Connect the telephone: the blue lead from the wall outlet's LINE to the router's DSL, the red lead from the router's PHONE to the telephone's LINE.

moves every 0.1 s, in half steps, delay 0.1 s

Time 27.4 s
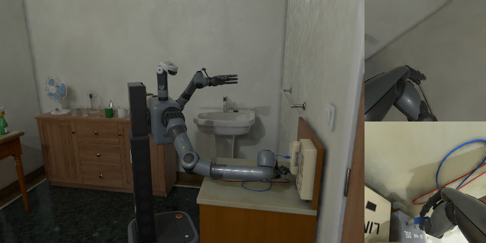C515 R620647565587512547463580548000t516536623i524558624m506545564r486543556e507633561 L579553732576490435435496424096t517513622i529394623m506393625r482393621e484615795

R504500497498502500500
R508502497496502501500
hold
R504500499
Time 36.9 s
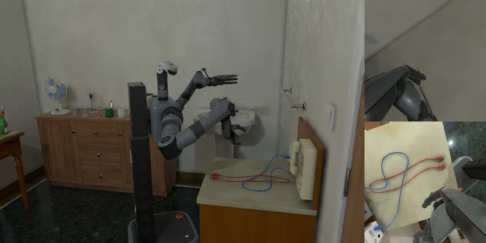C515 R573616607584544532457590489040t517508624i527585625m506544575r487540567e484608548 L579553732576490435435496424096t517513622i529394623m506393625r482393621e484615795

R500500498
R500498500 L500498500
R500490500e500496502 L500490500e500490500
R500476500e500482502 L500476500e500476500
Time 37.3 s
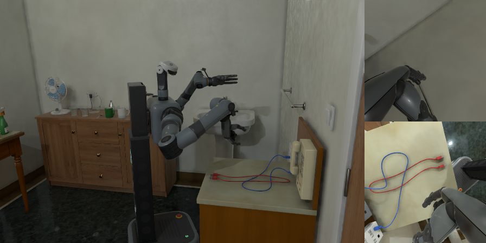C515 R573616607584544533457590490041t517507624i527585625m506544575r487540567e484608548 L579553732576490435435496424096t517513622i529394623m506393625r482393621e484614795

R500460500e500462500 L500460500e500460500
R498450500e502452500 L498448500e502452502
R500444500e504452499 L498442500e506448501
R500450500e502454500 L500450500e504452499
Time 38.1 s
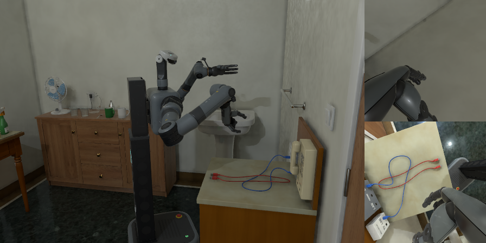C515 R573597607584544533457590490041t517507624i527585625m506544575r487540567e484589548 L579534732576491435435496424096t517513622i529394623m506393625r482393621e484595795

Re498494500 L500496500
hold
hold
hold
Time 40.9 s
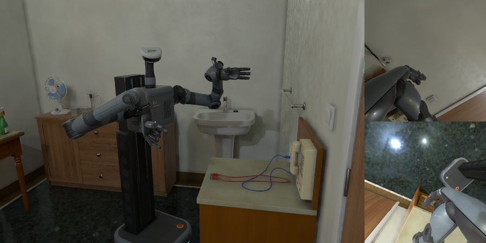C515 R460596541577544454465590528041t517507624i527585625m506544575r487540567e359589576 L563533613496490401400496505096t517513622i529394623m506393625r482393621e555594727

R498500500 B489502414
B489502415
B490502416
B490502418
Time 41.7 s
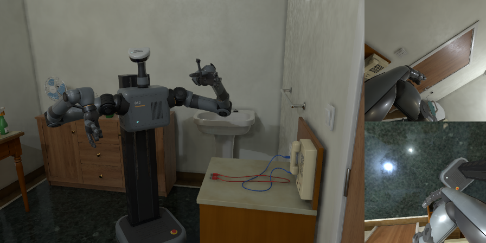C515 R388596554546544423483590541041t517507624i527585625m506544575r487540567e316589633 L513533568449491415415496552096t517513622i529394623m506393625r482393621e560594673

B491502431
B492502435
R502500500 B493502438
B493502441
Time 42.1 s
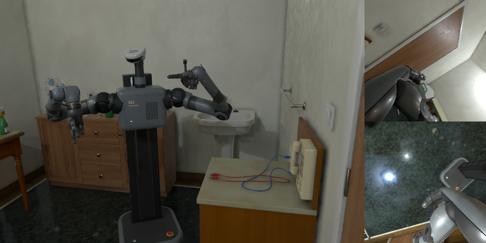C515 R365596568532544416490590543041t517507624i527585625m506544575r487540567e308589661 L490533560434490425425496566096t517513622i529394623m506393625r482393621e555594651

R502500500 B494502445
B494502451
L502500502 B495502456
B496502461
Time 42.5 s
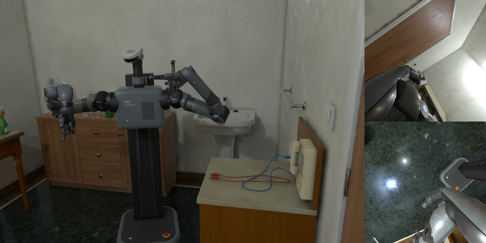C515 R347596583518544412497590544041t517507624i527585625m506544575r487540567e305589683 L469533555423491436437496577096t517513622i529394623m506393625r482393621e548594636

B497502467
R502500498 B498502472
B498502477
L502500500 B499502482
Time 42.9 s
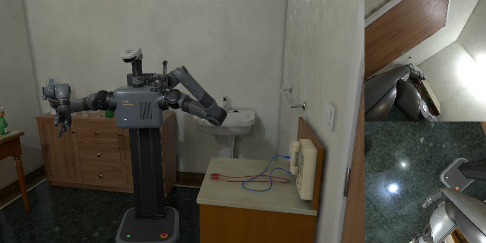C515 R338596592510544411501590544041t517507624i527585625m506544575r487540567e305589695 L458533554418490444444496582096t517513622i529394623m506393625r482393621e543594628

B500502489
hold
R502500498 B507502501
B518502505
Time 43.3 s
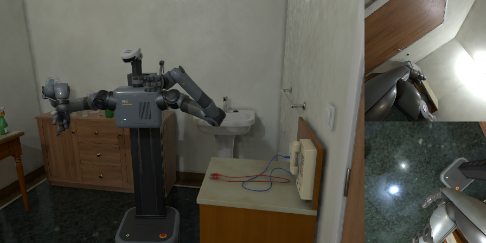C515 R336596595508544410502590544041t517507624i527585625m506544575r487540567e305589695 L454533554417490445446496584096t517513622i529394623m506393625r482393621e543594627

L503502493 B530502507
B541502504
B550501506
B557501511
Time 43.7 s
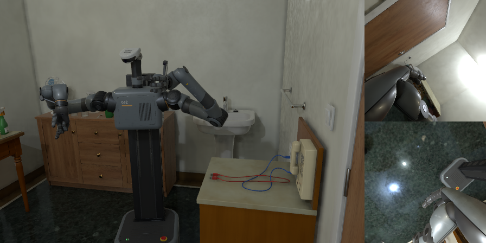C515 R342595575513544411500590544041t517507624i527585625m506544575r487540567e305589672 L462532541420490441441496581096t517513622i529394623m506393625r482393621e546594617

B562501515
B565501519
B567501519
B566501519
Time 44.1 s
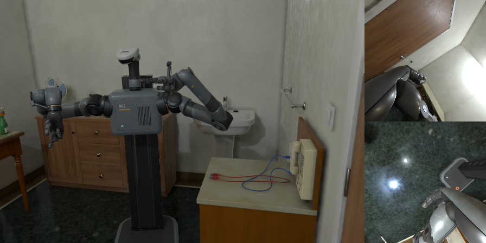C515 R351596538520544412496590544041t517507624i527585625m506544575r487540567e307589635 L474533513425490435435496576096t517513622i529394623m506393625r482393621e551594598

B562500519
B557500517
B549500515
B540499513
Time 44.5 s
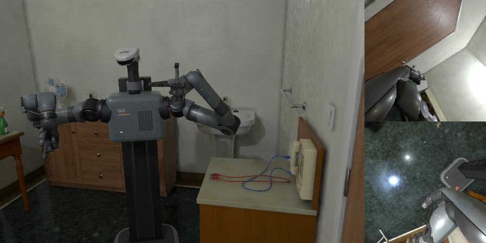C515 R360596511524544414494590544041t517507624i527585625m506544575r487540567e311589603 L484533493428491431431496572096t517513622i529394623m506393625r482393621e557594581

B530499509
B519499506
hold
hold
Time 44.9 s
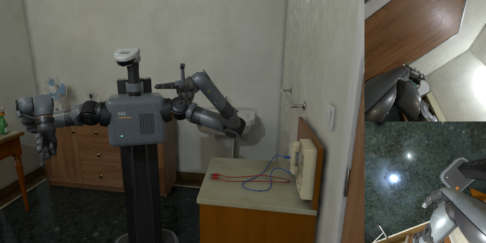C515 R365596498526544414493589544041t517507624i527585625m506544575r487540567e312589592 L489533483430491429429496571096t517513622i529394623m506393625r482393621e559594574

hold
hold
hold
hold
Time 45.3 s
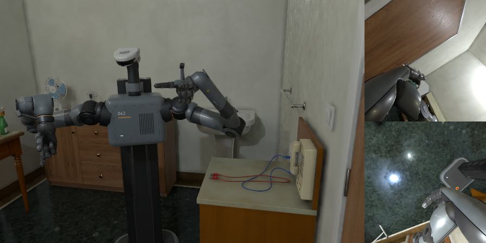C515 R364596499526544414493590544041t517507624i527585625m506544575r487540567e312589592 L489532484430490429429496571096t517513622i529394623m506393625r482393621e559594574

hold
hold
hold
hold
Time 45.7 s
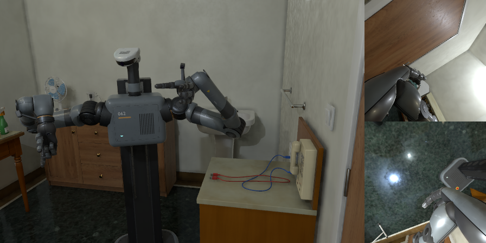C515 R365596499527544414493590544041t517507624i527585625m506544575r487540567e312589592 L489533484430490429429496570096t517513622i529394623m506393625r482393621e559594575

B500500500
Lm500508500r500502501
Lm500530495r502525501
Lm500553475r505554485
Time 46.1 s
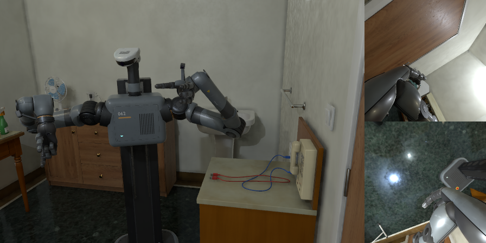C515 R365596499527544414493590544041t517507624i527585625m506544575r487540567e312589592 L489533484430490429429496570096t517513622i529394623m506398625r482395622e559594575

Li500501500m500552455r504559459
Lm500531458r502539447
Lm500510475
hold
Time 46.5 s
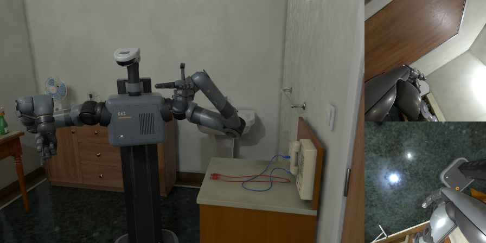C515 R365596499527544414493590544041t517507624i527585625m506544575r487540567e312589592 L489533484430490429429496570071t517513622i529395624m506456580r487459576e559594575

Lm500500497r500500495
Lm500500499
L502502500500500502500
L508506497505500509500
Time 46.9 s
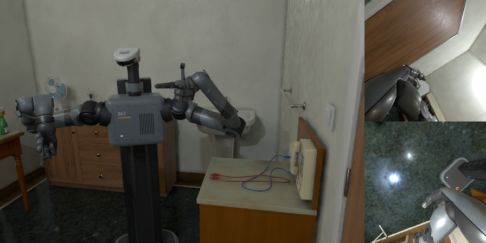C515 R365596499527544414493590544041t517507624i527585625m506544575r487540567e312589592 L489533484430490429429496570071t517513622i529395624m506456575r487460567e559595575

L516514496509498517500
L525522492512498526500e500512512
L533530491518498536500e503514518
L541538490523496543500e501520518
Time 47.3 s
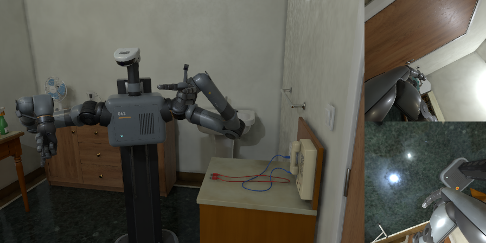C515 R365596499527544414493590544041t517507624i527585625m506544575r487540567e312589592 L493536483433485428430479569071t517513622i529395624m506456575r487460567e559597577

L549546490526492551500e497526519
L555554489529490558500e498528525
L562566493532486566500e496532529
L568576496534482574500e495534535
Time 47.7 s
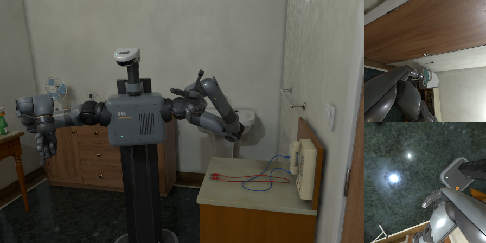C515 R365596499527544414493590544041t517507624i527585625m506544575r487540567e312589592 L506548480448474418446435554071t517513622i529395624m506456575r487460567e558604582

L575588501537478581500e494536541
L578598508539474585500e493536546
L580606520542468587500e492534550
L580614530544462590500e490534554
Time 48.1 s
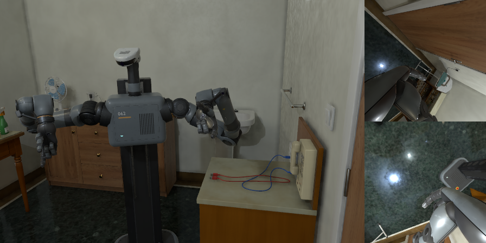C515 R365596499527544414493590544041t517507624i527585625m506544575r487540567e312589592 L524569482482477404492403524071t517513622i529395624m506456575r487460567e557612592

L577618543545456592500e487532557
L575622555547450594500e485528563
L569624568549444594500e484524567
L561622584551440593500e482522570
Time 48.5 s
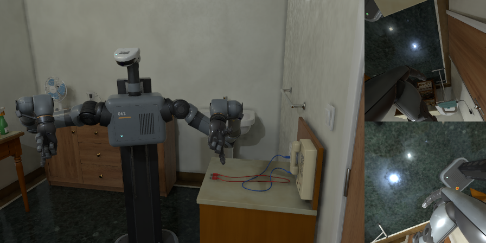C515 R365596499527544414493590544041t517507624i527585625m506544575r487540567e312589592 L540593491518507402547412503071t517513622i529395624m506456575r487460567e553619606

L553614595550436589500e481518572
L542606605552432587500e479512574
L535596612551430583500e475508575
L528582617553428579500e475502573
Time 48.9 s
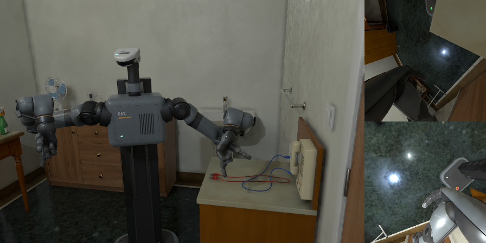C515 R365596499527544414493590544041t517507624i527585625m506544575r487540567e312589592 L551619513537560429590458513071t517513622i529395624m506456575r487460567e548622622

L520568618552428575500e473496573
L512554618551430569500e473492571
L508542616551430565500e472488569
L505530611550432561500e473486563
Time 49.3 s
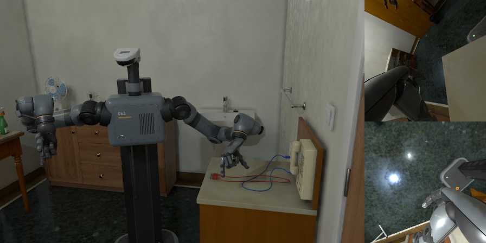C515 R365596499527544414493590544041t517507624i527585625m506544575r487540567e312589592 L554634541519595475585497553071t517513622i529395624m506456575r487460567e541621638

L502518605549436555500e473482559
L501508597546440550500e474480555
L499500587541444544500e473478551
L498496577539448541500e475478546
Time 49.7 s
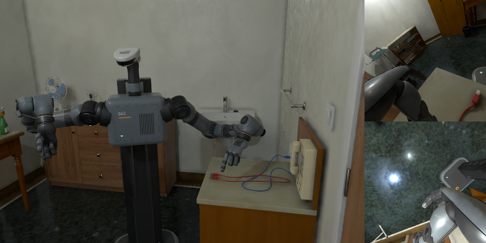C515 R365596499527544414493590544041t517507624i527585625m506544575r487540567e312589592 L553637566478597512547500588071t517513622i529395624m506456575r487460567e535617650

L498492567536454535500
L499490559531462530500
L500490551526466526500
L500490540522472523500
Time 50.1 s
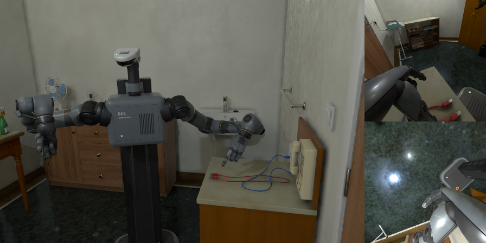C515 R365596499527544414493590544041t517507624i527585625m506544575r487540567e312589592 L552635578453586521522488597071t517513622i529395624m506456575r487460567e530613658

L501490530519478515500
L499494520514486510500
L500496512507492507500
L501498506503496504500
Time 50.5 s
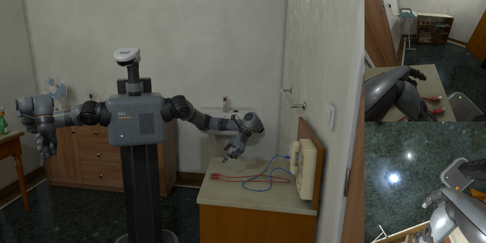C515 R365596499527544414493590544041t517507624i527585625m506544575r487540567e312589592 L551633585440577523509478597071t517513622i529395624m506456575r487460567e529611661

hold
hold
L498536498t500498500i500504501
L496572499t500493502i499512502
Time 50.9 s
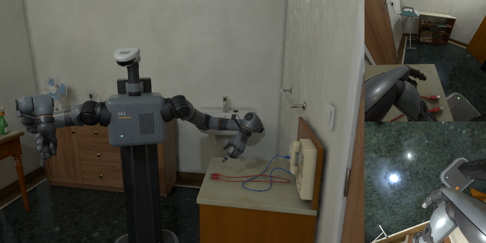C515 R365596499527544414493590544041t517507624i527585625m506544575r487540567e312589592 L551636585440577523508478597071t517513622i529396624m506456575r487460567e528611661

L496588501500502500500t500488502i498516501
L496582501t500486501i499513500
L496552501i499511500
Li499512500
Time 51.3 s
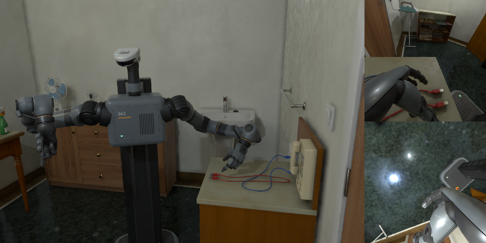C515 R365596499527544414493590544041t517507624i527585625m506544575r487540567e312589592 L550651585440576523509478597049t517499625i527412625m506456575r487460567e525615660

L500500498t500496499i499512500
Lt500491500i499512500
Lt500488500i499511500
Lt500490500i500505500
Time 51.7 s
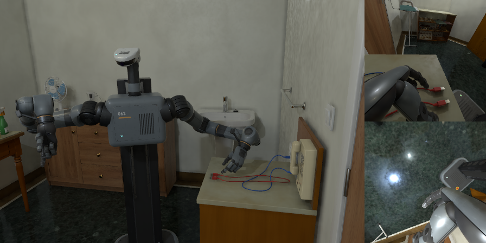C515 R365596499527544414493590544041t517507624i527585625m506544575r487540567e312589592 L550652585440577523509478597034t517492624i526427625m506456575r487460567e525615660

Lt500491500i500504500
Lt500491500i500502500
Lt500491500
Lt500495499i499508498m500500499r500500499
